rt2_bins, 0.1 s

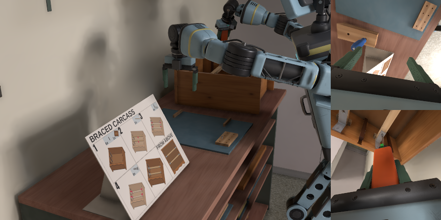R 485 -718 297, 23 -35 -91, 83 55 0, 42. L 587 118 273, 1 1 -100, -98 20 -1, 110. Base. Camera 326 1579 750, 20 -91 -36, -98 -21 -2

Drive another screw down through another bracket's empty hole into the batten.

0 127 128 127 128 128 128 181 128 128 128 128 128 128 0 128 128 128
